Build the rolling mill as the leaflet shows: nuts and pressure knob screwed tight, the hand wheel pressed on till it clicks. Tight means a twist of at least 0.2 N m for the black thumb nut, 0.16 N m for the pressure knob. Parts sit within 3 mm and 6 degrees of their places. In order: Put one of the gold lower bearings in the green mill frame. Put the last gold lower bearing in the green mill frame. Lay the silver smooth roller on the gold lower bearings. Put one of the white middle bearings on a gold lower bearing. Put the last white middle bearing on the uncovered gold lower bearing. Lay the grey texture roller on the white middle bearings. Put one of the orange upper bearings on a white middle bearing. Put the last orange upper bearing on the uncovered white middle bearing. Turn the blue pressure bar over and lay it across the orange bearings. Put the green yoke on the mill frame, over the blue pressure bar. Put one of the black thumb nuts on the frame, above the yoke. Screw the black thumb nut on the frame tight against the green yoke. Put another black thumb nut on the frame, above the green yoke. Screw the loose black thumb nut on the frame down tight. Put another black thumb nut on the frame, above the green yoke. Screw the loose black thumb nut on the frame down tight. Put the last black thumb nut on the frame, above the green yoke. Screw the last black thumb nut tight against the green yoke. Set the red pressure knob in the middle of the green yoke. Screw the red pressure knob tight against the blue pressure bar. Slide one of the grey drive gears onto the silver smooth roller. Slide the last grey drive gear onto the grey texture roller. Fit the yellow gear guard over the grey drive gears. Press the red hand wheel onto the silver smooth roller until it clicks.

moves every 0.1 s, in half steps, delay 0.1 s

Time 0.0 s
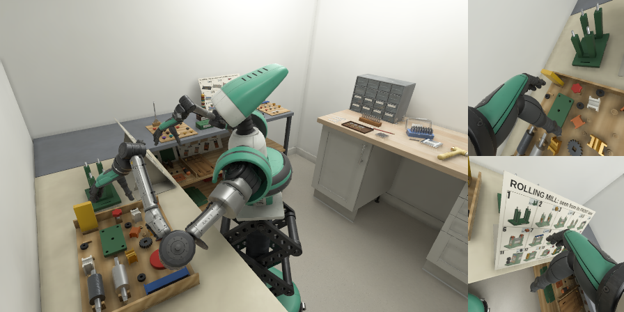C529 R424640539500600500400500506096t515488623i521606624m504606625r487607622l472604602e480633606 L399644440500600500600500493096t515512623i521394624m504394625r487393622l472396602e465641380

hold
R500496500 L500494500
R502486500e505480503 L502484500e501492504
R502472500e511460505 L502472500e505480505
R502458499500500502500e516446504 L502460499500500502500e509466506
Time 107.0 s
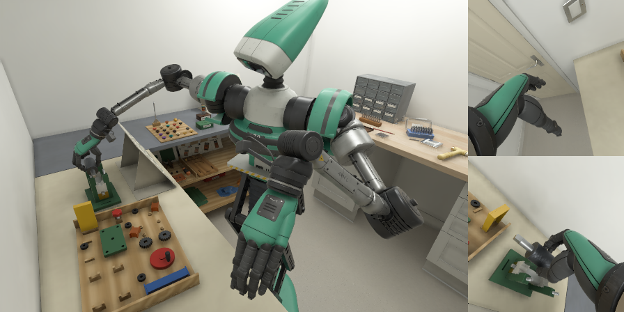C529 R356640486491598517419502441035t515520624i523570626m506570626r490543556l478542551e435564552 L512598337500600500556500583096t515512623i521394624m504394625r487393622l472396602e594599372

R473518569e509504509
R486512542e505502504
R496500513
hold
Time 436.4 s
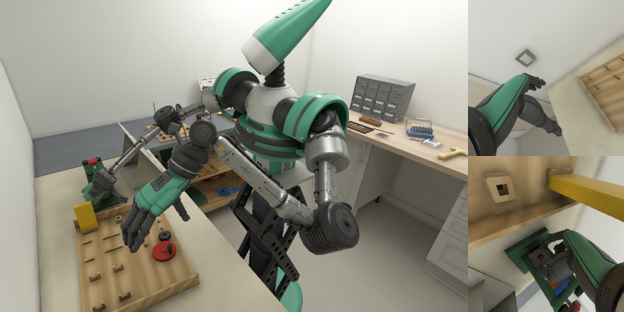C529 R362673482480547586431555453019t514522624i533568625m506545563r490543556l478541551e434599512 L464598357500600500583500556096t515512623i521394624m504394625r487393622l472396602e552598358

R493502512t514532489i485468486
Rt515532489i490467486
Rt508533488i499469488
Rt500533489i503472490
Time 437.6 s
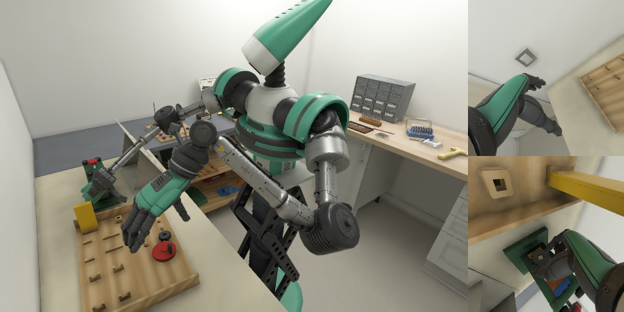C529 R361674483479547586431555453025t527518625i515571625m506545563r490543556l478541551e434599512 L464598357500600500583500556096t515512623i521394624m504394625r487393622l472396602e553598358

Rt491495500i500514500m500500506r500498506l500499504
Rt492498500i500513500m500500506r500499504l501499504
Rt495500500i500510500m500500505r500497504l501499506
Rm500499504r500498503
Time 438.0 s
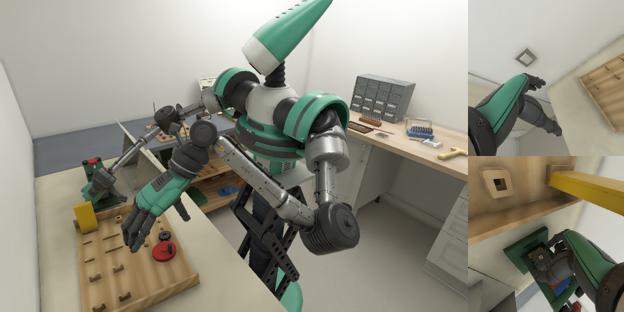C529 R361674483480547586431555453037t518512625i515582625m506544569r490541561l478540554e434599512 L464598357500600500583500556096t515512623i521394624m504394625r487393622l472396602e552598359

R500500504t498501500r500499503l500500504
R504494496i500496501m500500502l500500502
R509484489t499511499i500489500m500501500r500501502
R518468475t501523496i501476498m500500497r500501499l500500498
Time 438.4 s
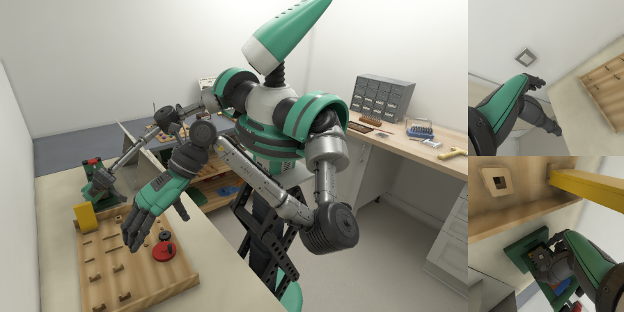C529 R361674483480547586431555453039t515512625i515588625m506543574r490539564l479539559e434599512 L464598357500600500583500556096t515512623i521394624m504394625r487393622l472396602e552598359

R526456466t502522496i502477497r500500497l501500497
R520466473t500490501i500506501m500500501r500500501l500500501
R509486489l500500502
hold
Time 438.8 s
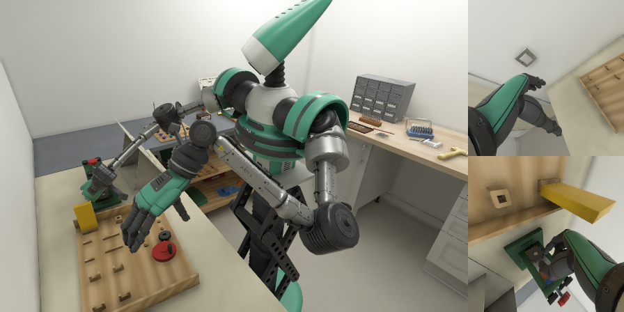C529 R365667478479547586431555453011t516530622i517567624m506543571r491540563l479539558e433597513 L464598357500600500583500556096t515512623i521394624m504394625r487393622l472396602e552598359

Rm500500501
hold
hold
R514472493484504493500e490478527
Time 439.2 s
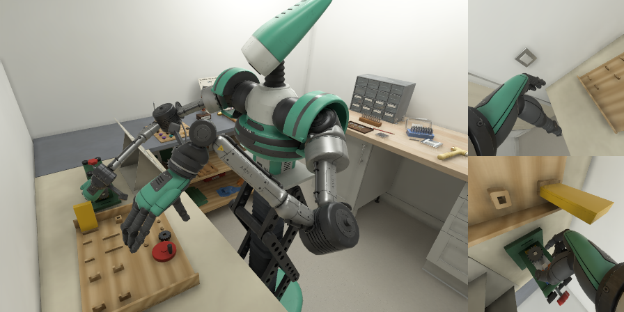C529 R365666478480547586431555453035t515513625i515582626m506544574r491540566l478539560e433597513 L464598357500600500583500556096t515512623i521394624m504394625r487393622l472396602e552598359

R533446482469508484500
R558444469457510479500
R579464459451510477500
R591480451449512475500
